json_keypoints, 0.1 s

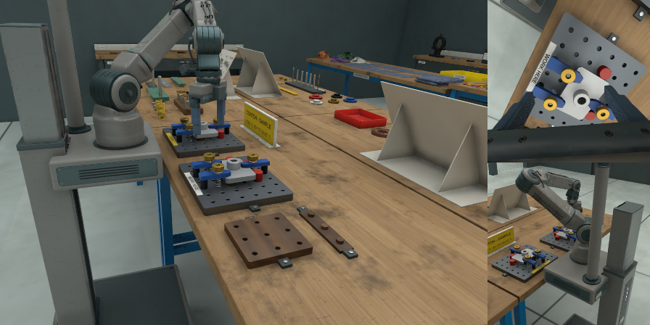R 296 -195 175, 1 0 -100, 78 62 1, 99. Base. Camera 59 -1112 460, 32 86 -39, 94 -34 3
{"arm": {"points": [294.9, -194.8, 294.5, 249.7, -231.8, 174.0, 342.8, -157.7, 175.1]}, "base": [0.0, 0.0, 0.000]}

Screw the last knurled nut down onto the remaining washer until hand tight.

{"arm": {"points": [294.7, -194.7, 325.1, 267.1, -252.2, 204.5, 324.7, -135.7, 205.7]}}
